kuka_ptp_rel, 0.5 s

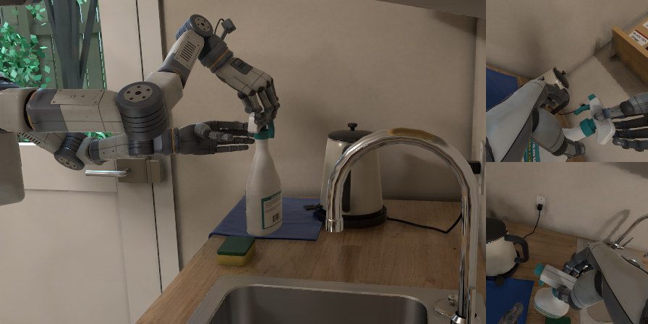R joints 84 43 -58 90 -138 104 -85, 570 -263 1221, 30 17 -94, 50 -87 1, 19, tips 15 27 124, 21 61 125, 3 61 125, -13 61 121, -28 58 109. L joints 49 -2 -69 84 -33 -50 163, 545 -201 1175, 49 -87 0, -87 -49 1, 80, tips 15 1 124, 21 -94 126, 4 -94 125, -12 -95 122, -28 -95 107. Torso joints 690. Camera -104 -1380 1443, 47 85 -24, 87 -50 -5

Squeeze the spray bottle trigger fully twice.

R: PTP_REL {A1 -0.24, A2 0.06, A3 0.03, A4 0.28, A5 -0.07, A6 0.00, A7 0.19}
R: GRIP(4.1)
L: PTP_REL {A1 6.13, A2 -3.10, A3 -4.72, A4 -8.61, A5 1.15, A6 1.30, A7 7.07}
L: GRIP(71.5)
L: SET_thumb({thumb_x -0.1, thumb_y -4.5, thumb_z 0.4})
L: SET_index({index_x 0.0, index_y 1.2, index_z -0.1})
L: SET_middle({middle_x 0.0, middle_y 0.5, middle_z 0.0})
L: SET_ring({ring_x 0.0, ring_y 2.8, ring_z 0.0})
L: SET_little({little_x 1.0, little_y 2.0, little_z 0.7})
SET_torso({t1 1.6})
